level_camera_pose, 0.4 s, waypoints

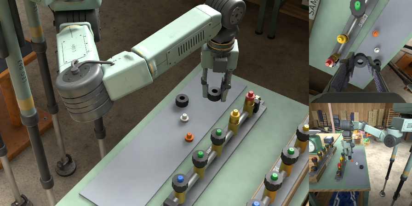R 153 798 882, 0 100 1, -100 0 5, 33. Camera 916, 0 69 72, 100 0 0
R538699471500600501400500505033

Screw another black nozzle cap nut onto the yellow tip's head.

R548695459500600500430500429027
